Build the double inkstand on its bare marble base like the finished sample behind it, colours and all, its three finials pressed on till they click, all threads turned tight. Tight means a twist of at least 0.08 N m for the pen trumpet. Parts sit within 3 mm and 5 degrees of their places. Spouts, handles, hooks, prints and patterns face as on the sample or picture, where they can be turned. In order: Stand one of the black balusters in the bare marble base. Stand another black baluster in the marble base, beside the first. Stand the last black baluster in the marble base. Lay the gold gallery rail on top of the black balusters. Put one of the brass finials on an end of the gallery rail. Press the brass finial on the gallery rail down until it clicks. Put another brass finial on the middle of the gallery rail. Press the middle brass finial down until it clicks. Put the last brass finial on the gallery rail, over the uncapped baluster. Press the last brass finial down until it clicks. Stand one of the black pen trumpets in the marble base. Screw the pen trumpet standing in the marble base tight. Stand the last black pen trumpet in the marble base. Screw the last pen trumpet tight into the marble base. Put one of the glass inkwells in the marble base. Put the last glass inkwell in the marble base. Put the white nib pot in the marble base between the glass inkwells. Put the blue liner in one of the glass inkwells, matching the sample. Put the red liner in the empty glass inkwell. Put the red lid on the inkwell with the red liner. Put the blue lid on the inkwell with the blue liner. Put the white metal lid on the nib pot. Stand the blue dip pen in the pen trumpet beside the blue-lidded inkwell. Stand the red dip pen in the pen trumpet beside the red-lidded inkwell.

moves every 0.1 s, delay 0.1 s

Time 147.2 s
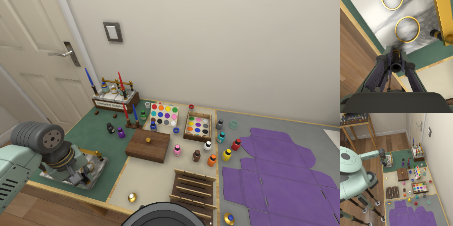C543 R422627294500600500581500559016e413578205

R500499500500554500500
R500499500500533500500
R500499500500513500500
hold
hold
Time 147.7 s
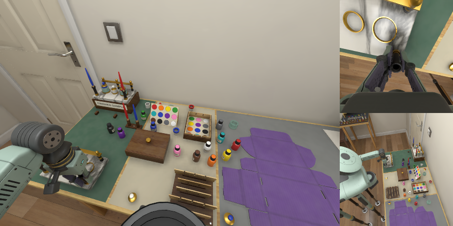C543 R422627294500600500600500501016e412580205

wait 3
R499498500
hold
hold
R499498500500500500510
R499498500500500500508
hold
hold
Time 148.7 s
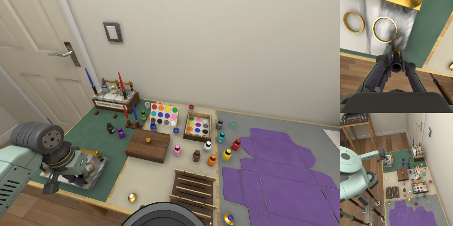C543 R421626294500600500600500501023e412580205

hold
hold
R501500500500487500500
R501500500500466500500
R500500500500450500500
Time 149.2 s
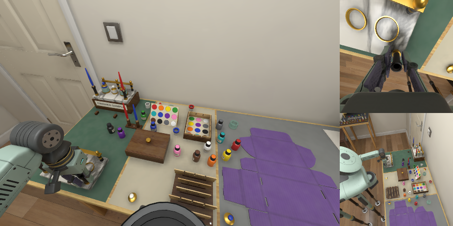C543 R422626294500600500595500531024e412579205

R500500500500444500500
R500500500500442500500
R500500500500443500500
R500500500500443500500
R500500500500443500500e501492498
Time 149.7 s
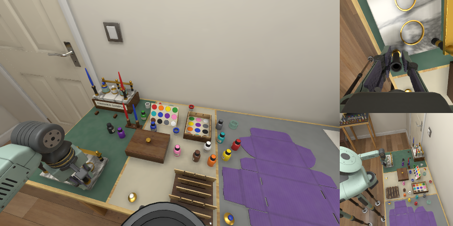C543 R421626294500600500532500595024e413573205

R500500500500443500500
R500500500500444500500
R500500500500443500500
R500500500501443500500
R500499500501444500500
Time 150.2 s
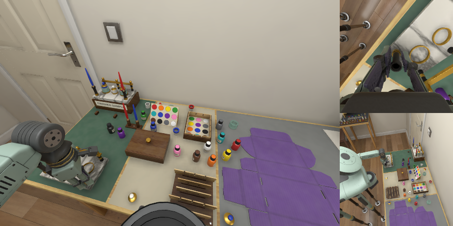C543 R421626294500600500435500576024e414568204

R500499500500443500500
R500500500500443500500
R500500500500444500500
R500500499500443500500e503488499
R500500500501444500500
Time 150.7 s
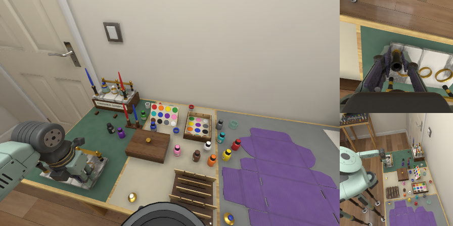C543 R421626294500600500404500474024e415561204

R500500500501444500500
R500500500500443500500
R500500500500443500500
R500500500500443500500
R500500500500445500500e502493500
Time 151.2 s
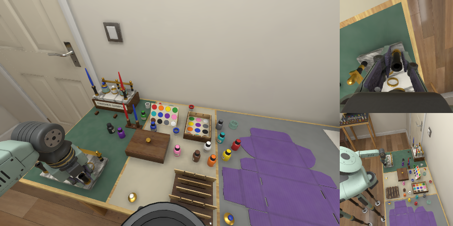C543 R421626294500600500473500404024e418552205

R500500500500443500500e499503499
R500500500501444500500
R500500500500443500500e500499500
R500500500500443500500e498504500
R500500501500443500500
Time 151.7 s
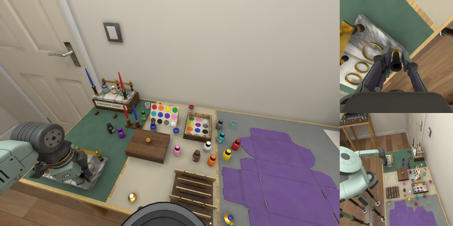C543 R421626294500600500560500420024e418553205

R500500500500455500500
R500500500500478500500
R500500500500494500500
hold
R500499500500500500487
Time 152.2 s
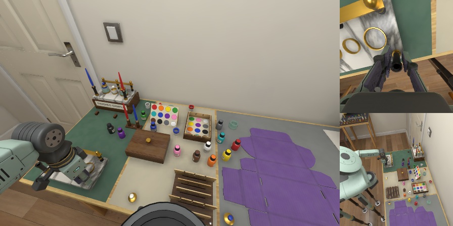C543 R422626294500600500587500451024e418550205

hold
hold
hold
hold
hold
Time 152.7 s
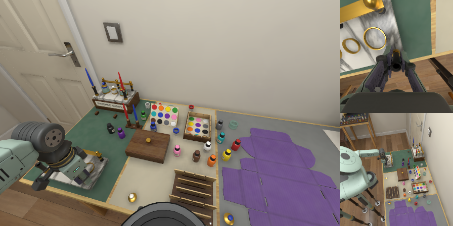C543 R422626294500600500587500451016e418550205

R500500500500513500494
R500500500500534500500e496515497
R499500500500551500500
R499500500500556500500
R500500500500556500500
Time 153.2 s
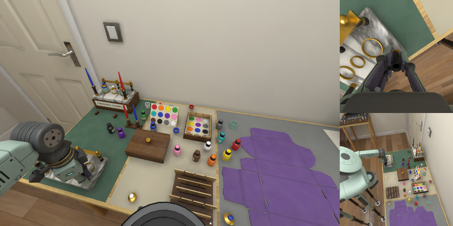C543 R421626294499600500533500405016e417556204

R500500501500557500500
R500500501500557500500
R500500501500557500500
R500500501500557500500
R500500501500557500500e496517501
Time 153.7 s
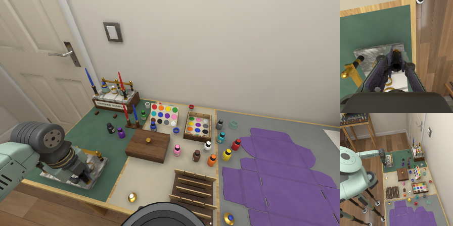C543 R421626294499600500436500423016e415563204

R500500501500556500500
R500500501500558500500
R500500500499557500500
R500500500499556500500
R500500500500556500500
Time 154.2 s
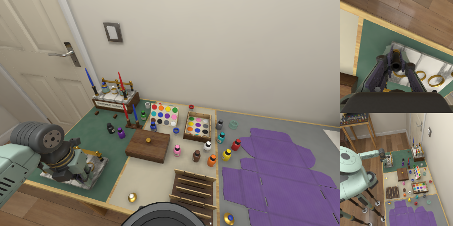C543 R421626294500600500400500506016e414570204

R501500500500556500500
R501500500500557500500
R500500500500557500500
R500500500500558500500e498514503
R500500500500556500500
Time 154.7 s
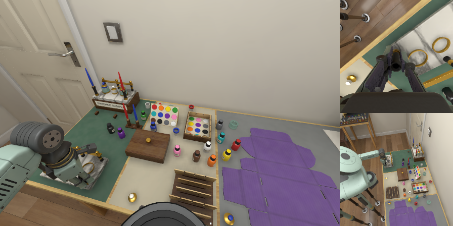C543 R421628294500600500462500593016e413578205

R500500500500557500500
R500500500500556500500e501493500
R500500500500557500500e501490500
R500500500500556500500
R500500500500558500500
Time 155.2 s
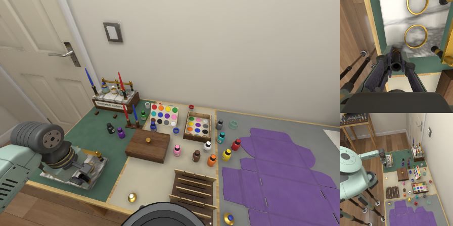C543 R421627294500600500551500586016e413577205

R500500500500557500500
R500500500500557501500
R500500500500557501500
R500499500500545500500
R499499500500522500500
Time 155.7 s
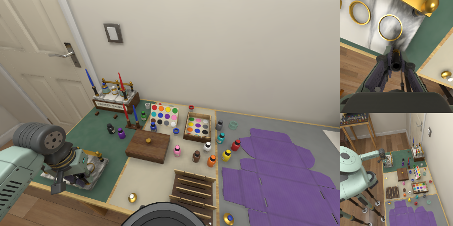C543 R422627294500600500600500503016e412581205

hold
hold
R500499500500500500510
R500499500500500500508
hold
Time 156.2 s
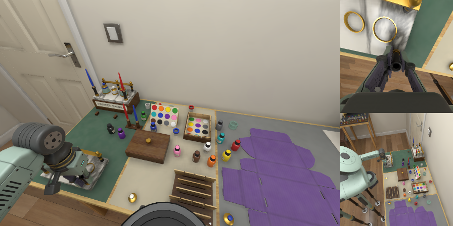C543 R422627294500600500600500501020e412581205

hold
R500500500500496500500
R500500500500477500500
R500501500500456500500
R500500500500445500500
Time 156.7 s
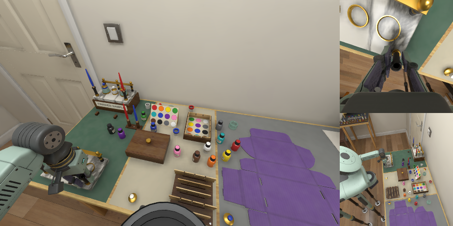C543 R421627294500600500594500533024e412580205

R500500500500444500500
R500500500500444500500
R500500500500443500500
R500500500500443500500
R500500500501444500500
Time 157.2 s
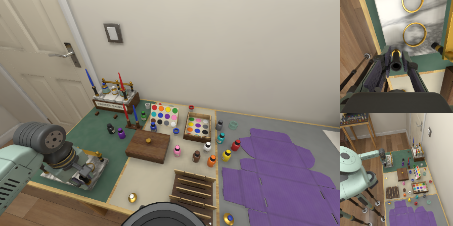C543 R422627294499600500520500598024e413574205

R500500500501444500500
R500500500500443499500
R500500500500443499500
R500500500500445500500
R500500500500443500500
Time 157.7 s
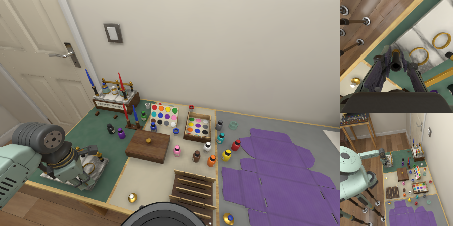C543 R421627294500600500427500569024e414569204

R500500500500444500500
R500500500500443500500
R500500500500443500500
R500500500500444500500
R500499500500443500500
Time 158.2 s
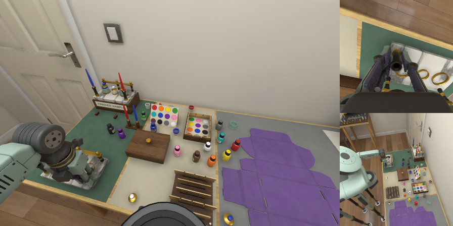C543 R422627294500600500407500463024e415562204

R500499499500444500500
R500500500500444500500
R500500500500444500500e505487501
R500500500500443501500
R500500500500443500500e504490500
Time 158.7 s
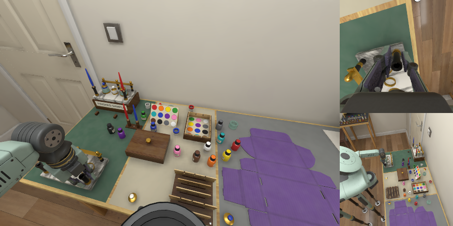C543 R422626294500600500473500404024e418552205

R500500500500444500500e499502499
R499500500500443500500
R500500500500443500500e499503499
R500500500500444500500e498506499
R500500500500447500500
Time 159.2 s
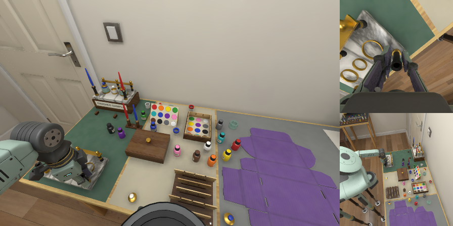C543 R421626294500600500568500427024e417553205

R500500500500465500500
hold
hold
R500500500500500500485
hold
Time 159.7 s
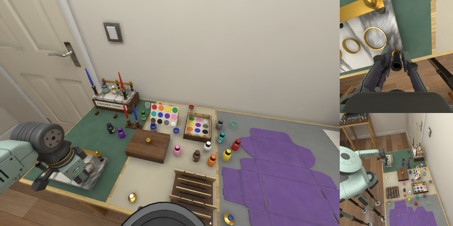C543 R421626294500600500587500451022e418551205

hold
hold
hold
hold
R500500501500504500500
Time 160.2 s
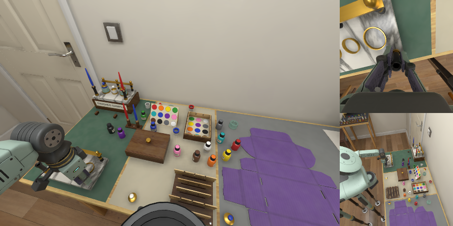C543 R422626294500600500587500451016e418551205

R500500501500522500500
R500500500500542500500
R500500500500554500500
R500500501500556500500e495518497
R500500501500555500500
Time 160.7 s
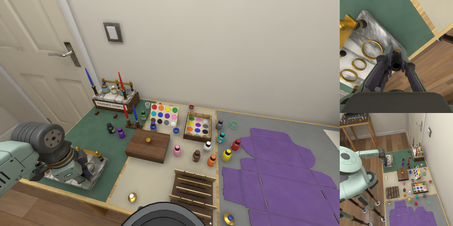C543 R422626294500600500535500406016e416557204

R500500501500556500500
R500500501500556500500
R500500501500556500500
R500500501500556500500e496517500
R500500501500555500500
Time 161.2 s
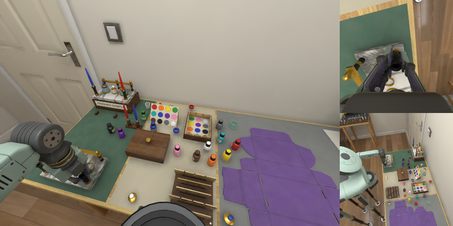C543 R421626294500600500440500420016e415565204

R500500500500555500500
R500500500500556500500
R500500500500554500500
R500500500500556500500
R500499500500555500500
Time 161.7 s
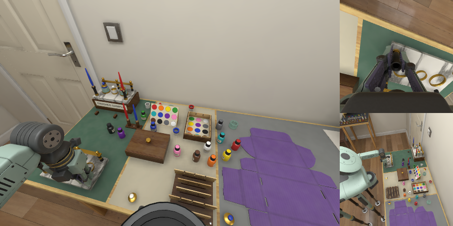C543 R421626294500600500402500518016e414571204

R500499500500555500500
R500499500500554500500
R500499500500556500500
R500499500500555500500e498513503
R500499500500555501500
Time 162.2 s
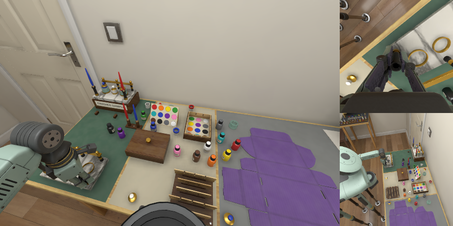C543 R421627294500600500462500593016e413577205

R500499500500555500500e500504501
R500499500500555500500e501490500
R500499500500555500500
R500499500500555500500
R500499500500555500500
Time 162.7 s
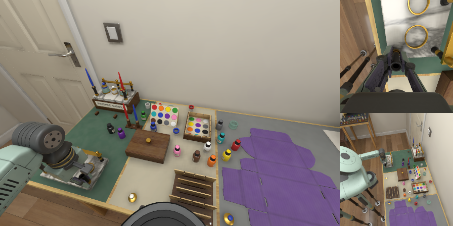C543 R422627294500600500556500583016e413578205

R500499500500556500500
R500499500500556500500
R499499500500553500500
R500499500500534500500
hold
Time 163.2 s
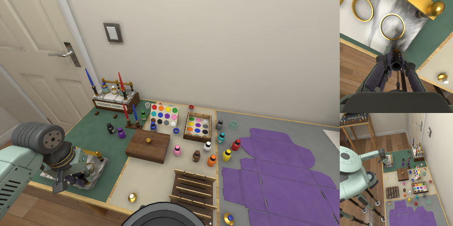C543 R422627294500600500598500519016e412581205

R500500500500503500500
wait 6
R500501501
hold
hold
R499501501500500500510
R499501501500500500508
